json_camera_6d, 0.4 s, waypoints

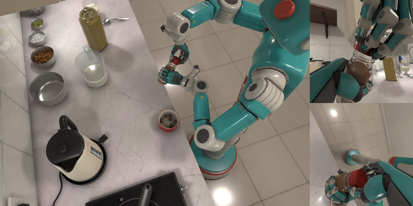R 77 -166 859, -38 74 55, 76 -8 64, 32, tips 10 11 82, 14 53 83, 3 54 82, -8 47 80, -18 48 72. L 39 -137 903, -55 -50 67, 76 5 65, 13, tips 11 -15 79, 14 -39 80, 3 -38 81, -8 -43 79, -18 -50 72. Camera 1807, -1 -45 -89
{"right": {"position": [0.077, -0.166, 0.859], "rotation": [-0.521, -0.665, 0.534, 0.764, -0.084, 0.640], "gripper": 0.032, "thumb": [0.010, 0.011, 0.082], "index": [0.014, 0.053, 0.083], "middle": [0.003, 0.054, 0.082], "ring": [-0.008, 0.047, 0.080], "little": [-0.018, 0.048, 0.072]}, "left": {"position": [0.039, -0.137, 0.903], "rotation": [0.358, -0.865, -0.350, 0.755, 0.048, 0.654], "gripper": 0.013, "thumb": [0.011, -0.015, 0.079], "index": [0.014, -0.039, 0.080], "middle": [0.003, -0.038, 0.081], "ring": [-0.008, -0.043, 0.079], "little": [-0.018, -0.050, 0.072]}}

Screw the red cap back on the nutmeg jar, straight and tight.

{"right": {"position": [0.078, -0.162, 0.860], "rotation": [-0.522, -0.665, 0.534, 0.764, -0.085, 0.640], "gripper": 0.017, "thumb": [0.013, 0.041, 0.071], "index": [0.013, 0.034, 0.078], "middle": [0.003, 0.044, 0.080], "ring": [-0.007, 0.045, 0.079], "little": [-0.018, 0.048, 0.072]}, "left": {"position": [0.040, -0.138, 0.902], "rotation": [0.360, -0.866, -0.348, 0.754, 0.050, 0.655], "gripper": 0.000, "thumb": [0.017, -0.054, 0.055], "index": [0.013, -0.018, 0.069], "middle": [0.003, -0.032, 0.077], "ring": [-0.008, -0.040, 0.078], "little": [-0.018, -0.046, 0.072]}}
